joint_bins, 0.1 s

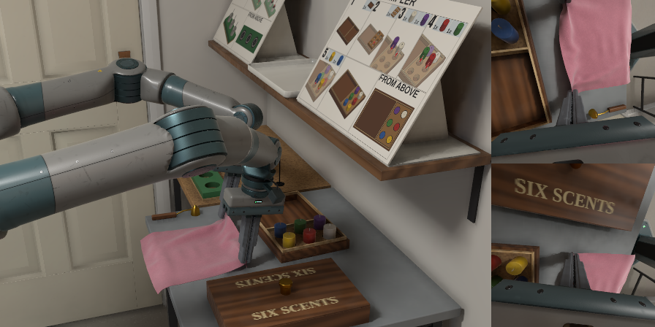R joints 105 7 -125 73 -55 68 -40, 658 -20 30, -14 3 -99, -99 -3 14, 2. L joints 95 27 -107 72 111 -87 -46, 666 193 32, -26 -5 -97, -97 -3 26, 2. Torso joints 572. Base. Camera 324 -1124 751, 27 88 -39, 95 -30 -1

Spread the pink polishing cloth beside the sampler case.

126 128 128 126 126 126 127 7 126 126 129 123 127 128 125 0 128 128 128 128
